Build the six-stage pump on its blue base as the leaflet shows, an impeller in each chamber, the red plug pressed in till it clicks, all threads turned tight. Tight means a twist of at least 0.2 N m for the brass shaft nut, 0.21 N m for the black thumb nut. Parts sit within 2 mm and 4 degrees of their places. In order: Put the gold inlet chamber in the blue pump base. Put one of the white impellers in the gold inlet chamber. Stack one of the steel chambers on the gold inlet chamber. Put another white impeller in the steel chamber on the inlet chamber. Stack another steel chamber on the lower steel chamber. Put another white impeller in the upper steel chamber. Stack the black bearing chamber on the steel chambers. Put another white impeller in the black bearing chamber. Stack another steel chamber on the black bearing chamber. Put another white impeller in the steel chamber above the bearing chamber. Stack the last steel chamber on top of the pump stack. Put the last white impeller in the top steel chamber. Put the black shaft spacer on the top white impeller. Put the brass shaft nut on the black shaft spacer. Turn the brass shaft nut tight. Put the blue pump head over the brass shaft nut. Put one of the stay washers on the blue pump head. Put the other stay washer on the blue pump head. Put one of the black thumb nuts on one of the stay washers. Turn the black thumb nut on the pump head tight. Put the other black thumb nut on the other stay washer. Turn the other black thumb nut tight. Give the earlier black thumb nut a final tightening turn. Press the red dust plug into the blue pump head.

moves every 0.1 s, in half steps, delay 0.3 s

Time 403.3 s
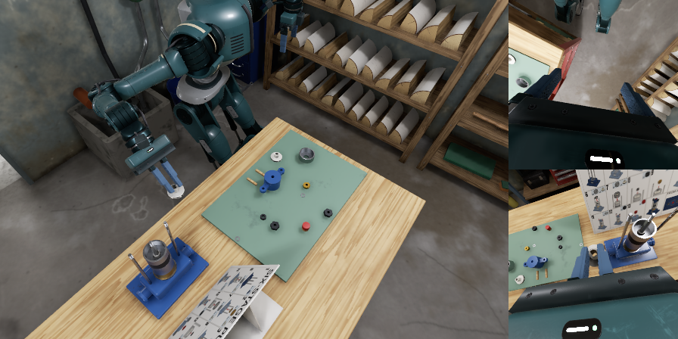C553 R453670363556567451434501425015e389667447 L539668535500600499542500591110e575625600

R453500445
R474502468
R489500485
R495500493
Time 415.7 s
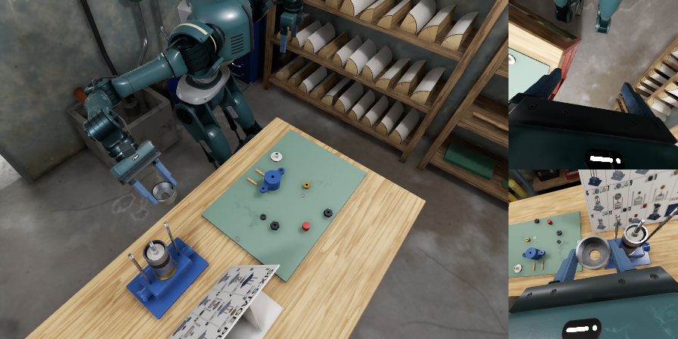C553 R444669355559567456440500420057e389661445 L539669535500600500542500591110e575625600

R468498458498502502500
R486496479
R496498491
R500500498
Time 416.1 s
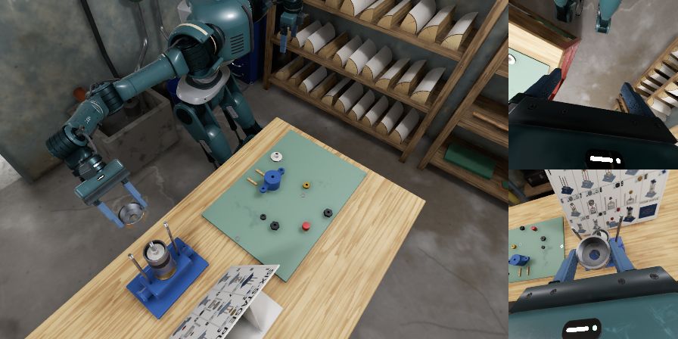C553 R433668342558567454438501422057e393659438 L539669534500600500542500591110e575625600

R500500500
hold
hold
hold
hold
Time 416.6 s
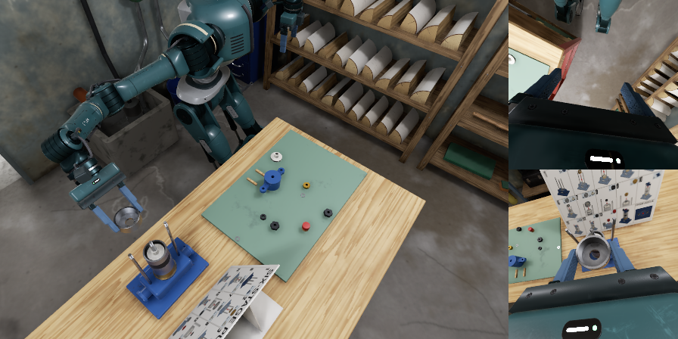C553 R432668341558567454437500422057e394658436 L539669535500600500542500591110e575625600

hold
R512500490
R528500477
R549500462
R562506452
R552532460
R528558475
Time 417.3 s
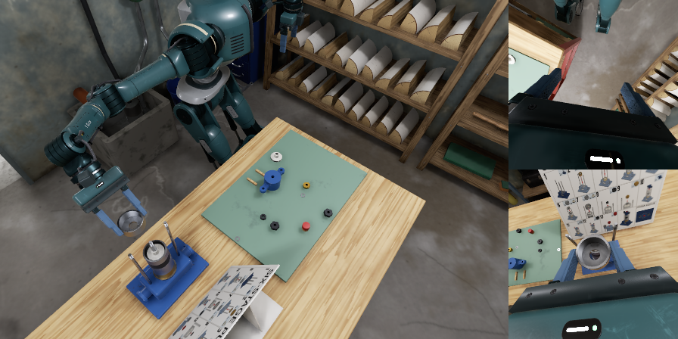C553 R437668336558567454437500422057e398656432 L539668535500600500542500591110e575625600

R508560490e502520500
R500548498
R500534502
R500526502
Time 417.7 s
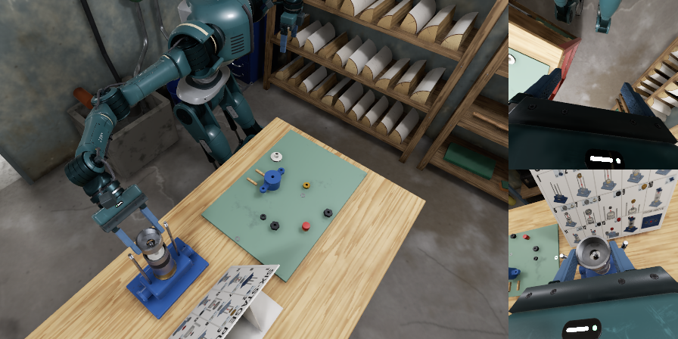C553 R445677330557567454437500422057e402656428 L539669535500600500542500591110e575625600

R500520502
R500516500
R500508500
R500504500
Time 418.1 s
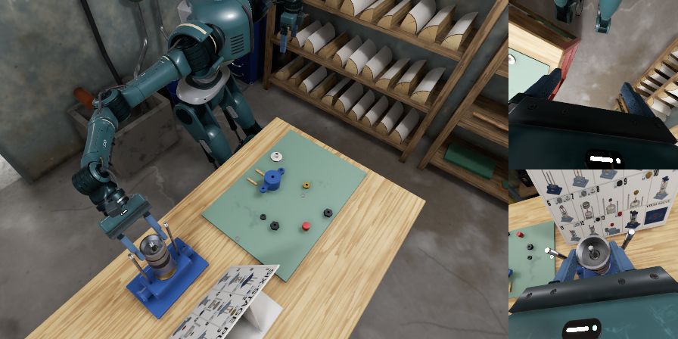C553 R445684330558567453437500422057e401659429 L539668535500600500542500591110e575625600

hold
hold
R500502500500500500510
hold
hold
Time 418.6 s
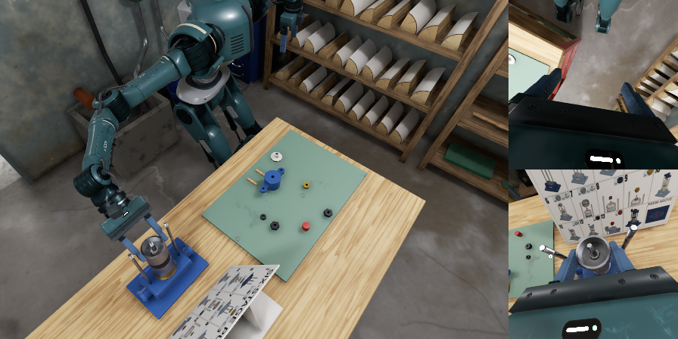C553 R445685330558567453437500422057e401659429 L539668535500600500542500591110e575625600

hold
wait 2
R490490508
R478476518
R460454534
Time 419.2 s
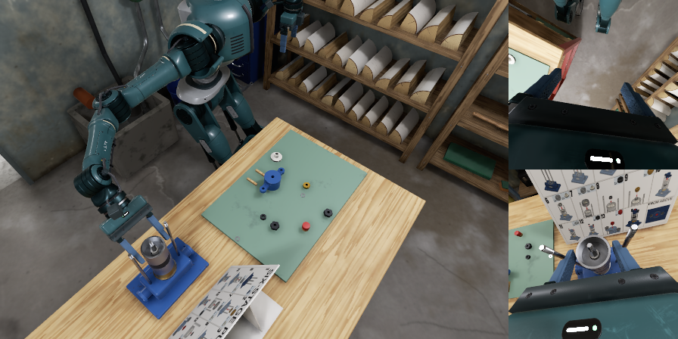C553 R445686330558567453437500422067e401659429 L539669535500600500542500591110e575625600

R454440551e467498536
R482444574e460506553
R520460593e455508564
R556482600502494500500e462510561
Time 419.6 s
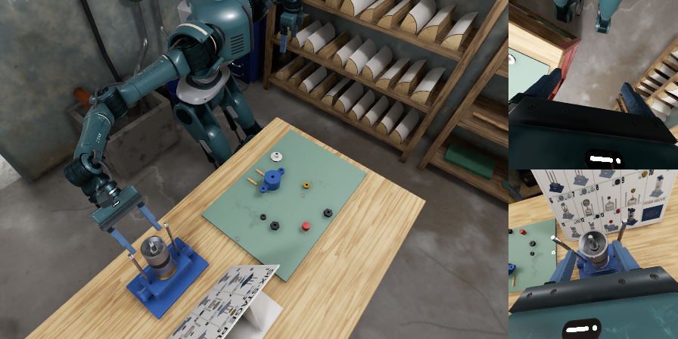C553 R438677337558567453437500422067e396659434 L539668535500600500542500591110e575625600

R578500601502486500463e476514546
R591516600502470500500e487520530
R595524599500452500500e497522514
R597532599502432498500e510524490
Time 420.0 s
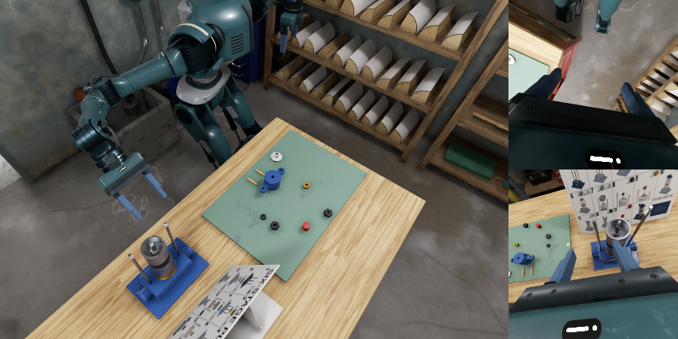C553 R447672357559567456440499420064e388661447 L539668535500600500542500591110e575625600

R599538598502420498500e521520472
R599540598502414498500e528514459
R595540599500412500500e534504448
R591538598500412500500e542496438
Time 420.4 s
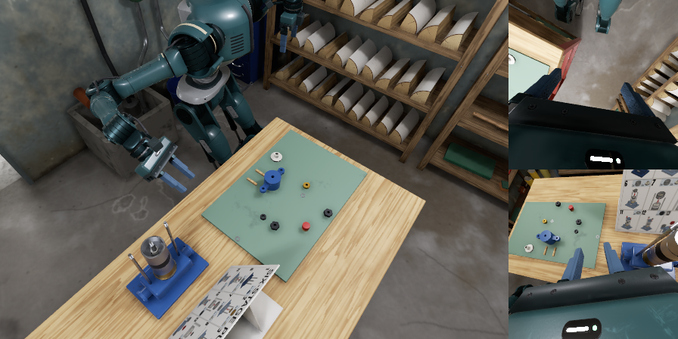C553 R464677375571567480473500404033e388664448 L539669535500600500542500591110e575625600

R589538598502412498500e550486431
R585540597502414498500e562476424
R582540594500414500500e573462420
R580538591500414500500e592454416
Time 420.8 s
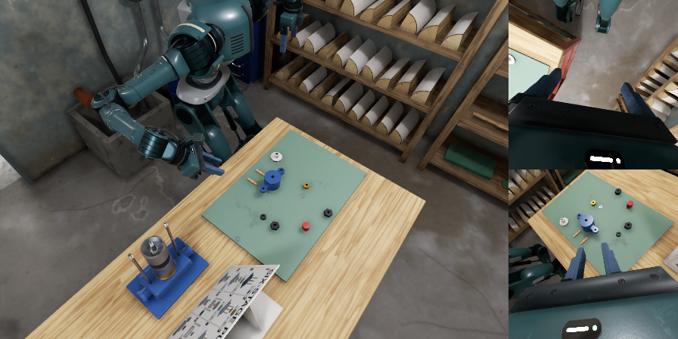C553 R486686399567567532543500410030e398664433 L539668535500600500542500591110e575625600

R577538589500416500500
R575538586500416500500
R574540584500416500500e658432433
R576540582500416500500
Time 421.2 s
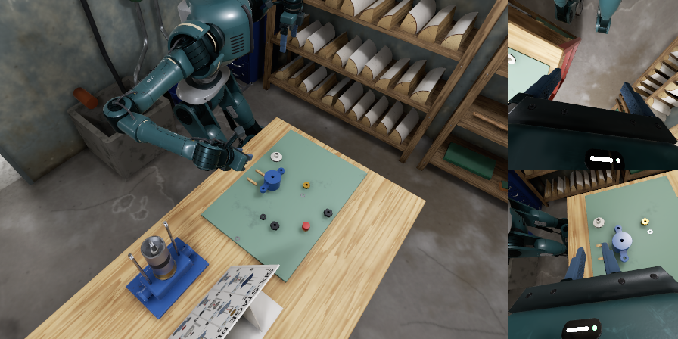C553 R503695419535567566588500453030e417654416 L539668535500600500542500591110e575625600

R574542580500418500500
R570546573500424498500
R558552560500436498500
R535548536500460500500
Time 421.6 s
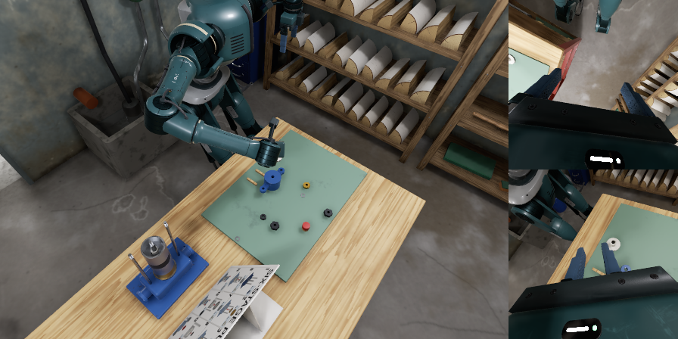C553 R519703436489567574599501514030e454643406 L539668535500600500542500591110e575625600

R513538513498484500500
R502522500
R500510500
R502502500
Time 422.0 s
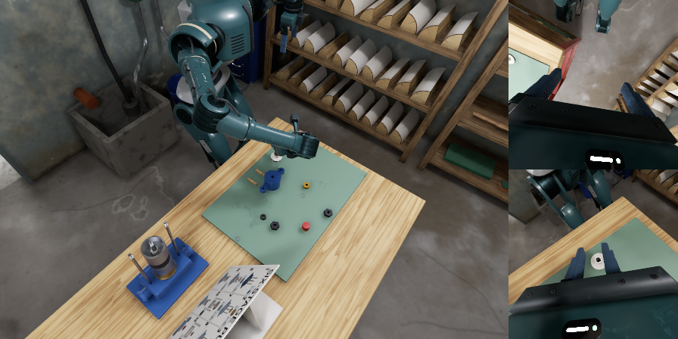C553 R527712444467566567590501544030e476645409 L539669535500600500542500591110e575625600

hold
hold
hold
hold
R500514500
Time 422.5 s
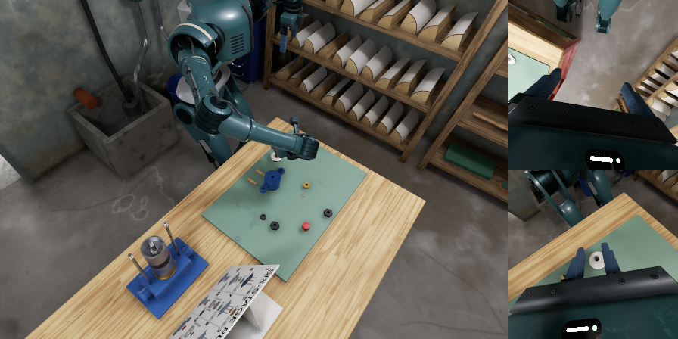C553 R527714444467567566590501544030e477646409 L539669535500600500542500591110e575625600

R498530498500498500500e512510503
R498542498e518514504
R500548500500498500500e519518506
R500542500
R500530500
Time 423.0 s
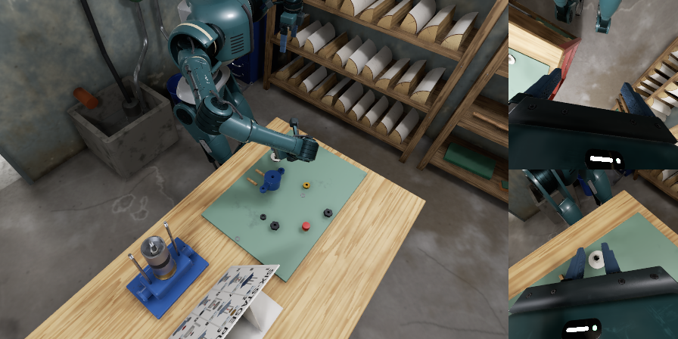C553 R527717444467567566589501545030e478647409 L539668535500600500542500591110e575625600

R500516500
R500508502500500500497
hold
R500500500500500500497
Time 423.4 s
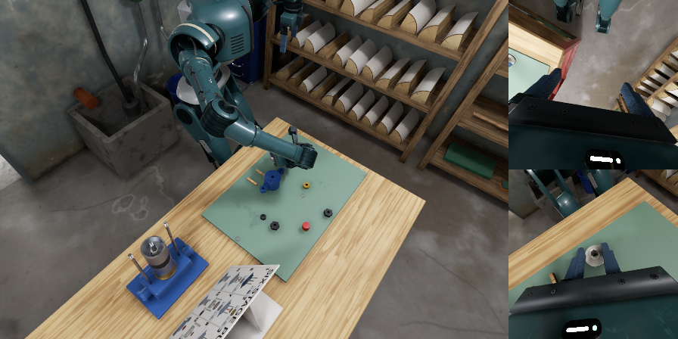C553 R527726444466567566589501545030e481651411 L539668535500600500542500591110e575625600

hold
R500500498500500500497
hold
R500500500500500500497
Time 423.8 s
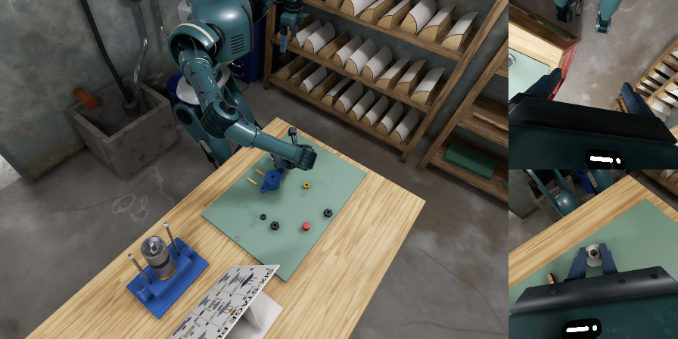C553 R527727444466567566589501545024e482651411 L539668535500600500542500591110e575625600

hold
R500500500500500500497
hold
R500500500500500500497
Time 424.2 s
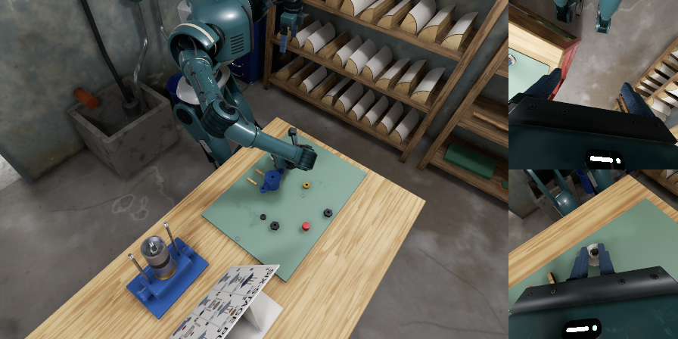C553 R527727444466567566589501546018e482652411 L539669535500600500542500591110e575625600

hold
hold
hold
R500484500
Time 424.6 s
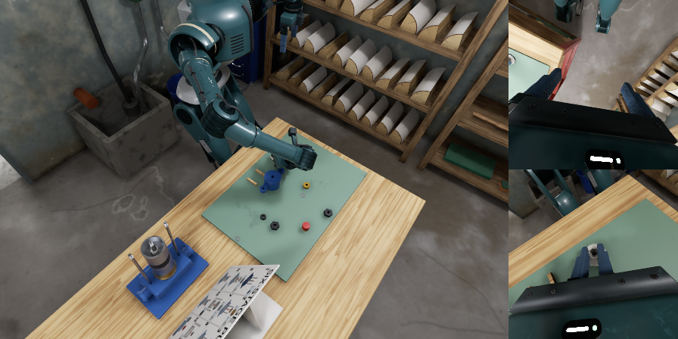C553 R527727444466567566589501545016e482652411 L539669535500600500542500591110e575625600

R500464500
R498432498
R493410494500506500500e461456489
R475410476500528500500
R454426457500550500500
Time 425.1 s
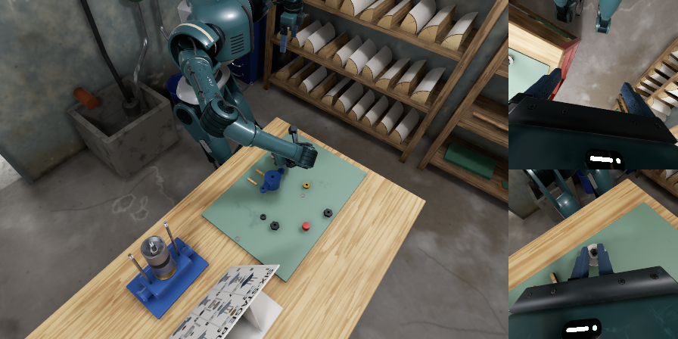C553 R527722444466567566589501545016e479648410 L539669535500600500542500591110e575625600

R441444442502564500500
R438458437502568500500
R437464435502570500500
R437464433500570500500
